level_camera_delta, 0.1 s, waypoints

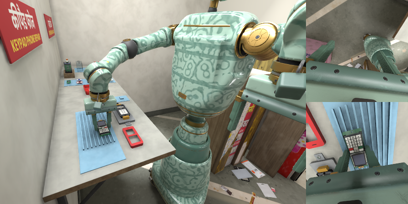R -180 354 484, 0 100 0, -89 0 -47, 41. L 228 176 220, 0 100 0, -51 0 86, 110. Base. Camera 373, 3 43 90, 100 -8 0

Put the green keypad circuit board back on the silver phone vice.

R503479505500500500498 L500500500 B500500500
